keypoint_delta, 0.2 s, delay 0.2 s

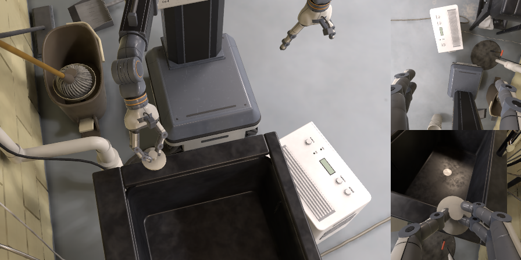R -140 1207 539, 21 77 -60, -83 -19 -53, 10, tips 0 -15 144, 12 16 146, -12 10 145. L 308 1142 876, 0 100 0, -95 0 -32, 126, tips 0 75 145, 12 -74 147, -12 -74 147. Camera 2259, -2 89 45, 100 2 0

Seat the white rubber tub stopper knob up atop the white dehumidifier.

R592478514500499499519503508t500505499i500492498m500499500 L540499515505500487496501511
